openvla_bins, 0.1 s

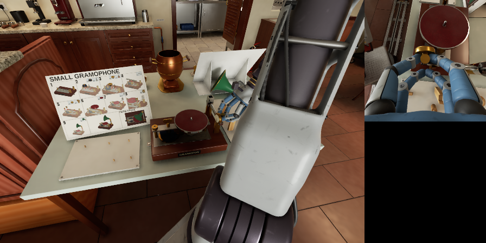R 178 -19 645, -57 71 42, -31 -66 69, 11, tips 19 -13 145, 18 13 146, -18 5 146, -18 -5 145. Base. Head -41 42. Camera 569, 0 -74 -67

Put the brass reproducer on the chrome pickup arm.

128 129 129 128 128 128 0 128 128 128 128 128 128 128 128 128 128 128 128 128 128 128 128 128
